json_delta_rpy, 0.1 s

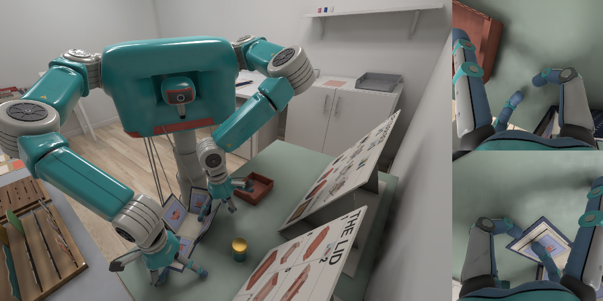R 496 -115 1, -14 10 -99, -81 57 17, 22, tips 0 -19 109, 96 0 109, 0 17 110, -93 0 111. L 372 76 15, -2 18 -98, 99 17 1, 22, tips 0 18 111, 92 0 112, 0 -18 111, -96 0 109. Base. Camera 829 -44 508, -82 23 -52, 30 95 -5

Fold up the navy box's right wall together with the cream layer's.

{"right": {"position": {"x": -0.1, "y": 0.3, "z": 3.9}, "rotation": {"roll": 0.7, "pitch": 0.7, "yaw": 0.0}, "grip": 0.06, "thumb": {"thumb_x": 0.0, "thumb_y": 2.2, "thumb_z": -1.9}, "middle": {"middle_x": 0.0, "middle_y": -2.3, "middle_z": -1.9}, "ring": {"ring_x": 3.1, "ring_y": 0.0, "ring_z": 2.1}}, "left": {"grip": 0.18}}
